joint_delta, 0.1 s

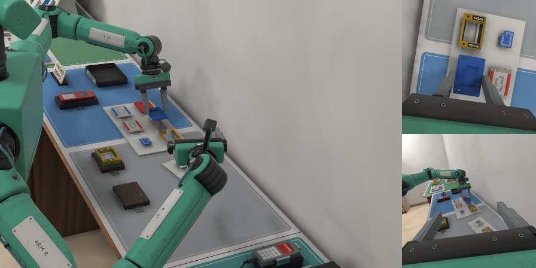R joints 54 41 -38 108 -51 55 -51, 544 -66 262, -7 100 -7, 100 7 5, 110. L joints -20 91 18 116 -77 72 -44, 470 442 63, 16 -32 -94, -92 -38 -2, 53. Torso joints 527. Base. Camera 393 -1410 1021, 11 87 -49, 99 -8 8

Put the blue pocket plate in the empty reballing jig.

R499500500500500500499500 L488549505550517457560494
